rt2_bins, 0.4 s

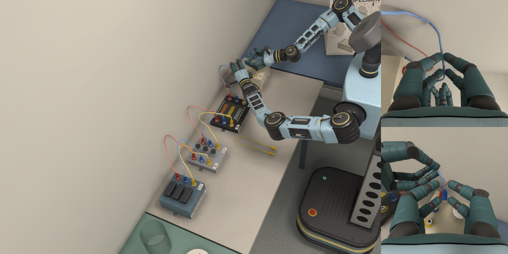R 623 -197 168, 94 20 -28, 28 -92 26, 14, tips 19 -16 129, 19 14 129, -19 14 129, -19 -14 129. L 677 -140 179, 68 -73 5, 5 11 99, 0, tips 18 4 132, 19 -10 132, -19 -8 133, -19 8 132. Base. Camera 1 1263 1615, 38 -51 -77, -88 -45 -13

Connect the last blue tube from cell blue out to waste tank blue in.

0 139 131 125 128 128 128 197 128 127 129 128 130 129 128 130 129 128 126 129 128 128 128 128 128 128 255 128 128 128 128 128 128 128 128 128 128 128 128 128 128 128
